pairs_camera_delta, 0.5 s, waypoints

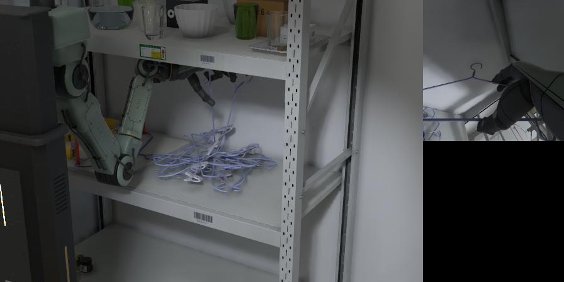R 32 -173 2226, 72 66 20, 64 -75 17, 91, tips 20 2 149, 30 119 151, 8 104 149, -13 52 67. Base. Camera 901, -1 -94 -35

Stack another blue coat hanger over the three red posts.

position x=-6 y=+18 z=-1 rotation rx=+3.9 ry=+0.7 rz=+4.8 grip=-19 thumb thumb_x=+3 thumb_y=+21 thumb_z=+0 index index_x=-2 index_y=-15 index_z=+2 middle middle_x=+0 middle_y=-5 middle_z=+1 ring ring_x=+0 ring_y=+0 ring_z=+0 | base forward=+0 left=+0 turn_left=+0.0
